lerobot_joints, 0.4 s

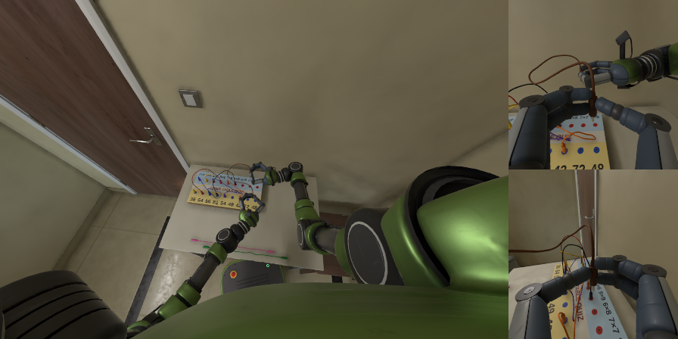R joints 13 9 68 79 -106 -16, 564 -95 248, 57 82 -9, 82 -57 8, 4, tips 0 -11 128, 12 10 130, -12 11 130. L joints -43 -20 94 120 -21 -39, 430 -83 248, 93 -37 0, -37 -92 -12, 4, tips 0 11 127, 12 -10 130, -12 -11 131. Torso joints 769. Base. Camera 101 -16 1001, 52 -12 -84, -22 -98 0
{"right_j1.pos": 13.0, "right_j2.pos": 9.3, "right_j3.pos": 67.9, "right_j4.pos": 78.8, "right_j5.pos": -105.9, "right_j6.pos": -15.8, "right_grip.pos": 3, "right_thumb_x.pos": 0.0, "right_thumb_y.pos": -11.3, "right_thumb_z.pos": 127.6, "right_index_x.pos": 11.5, "right_index_y.pos": 9.9, "right_index_z.pos": 130.1, "right_middle_x.pos": -11.5, "right_middle_y.pos": 10.6, "right_middle_z.pos": 130.2, "left_j1.pos": -43.0, "left_j2.pos": -19.8, "left_j3.pos": 94.1, "left_j4.pos": 120.0, "left_j5.pos": -21.5, "left_j6.pos": -38.6, "left_grip.pos": 4, "left_thumb_x.pos": 0.0, "left_thumb_y.pos": 10.9, "left_thumb_z.pos": 127.2, "left_index_x.pos": 11.5, "left_index_y.pos": -10.4, "left_index_z.pos": 130.0, "left_middle_x.pos": -11.5, "left_middle_y.pos": -11.0, "left_middle_z.pos": 130.5, "t1.pos": 769.4, "forward.pos": 0.0, "left.pos": 0.0, "turn_left.pos": 0.0}

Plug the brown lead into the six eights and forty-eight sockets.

{"right_j1.pos": 12.9, "right_j2.pos": 10.0, "right_j3.pos": 66.0, "right_j4.pos": 80.5, "right_j5.pos": -105.8, "right_j6.pos": -17.0, "right_grip.pos": 0, "right_thumb_x.pos": 0.0, "right_thumb_y.pos": -4.6, "right_thumb_z.pos": 124.1, "right_index_x.pos": 11.5, "right_index_y.pos": 4.6, "right_index_z.pos": 127.2, "right_middle_x.pos": -11.5, "right_middle_y.pos": 3.7, "right_middle_z.pos": 126.2, "left_j1.pos": -44.6, "left_j2.pos": -19.5, "left_j3.pos": 94.5, "left_j4.pos": 123.6, "left_j5.pos": -20.0, "left_j6.pos": -39.4, "left_grip.pos": 0, "left_thumb_x.pos": 0.0, "left_thumb_y.pos": 4.9, "left_thumb_z.pos": 124.2, "left_index_x.pos": 11.5, "left_index_y.pos": -4.6, "left_index_z.pos": 127.0, "left_middle_x.pos": -11.5, "left_middle_y.pos": -5.0, "left_middle_z.pos": 127.5, "t1.pos": 769.4, "forward.pos": 0.0, "left.pos": 0.0, "turn_left.pos": 0.0}
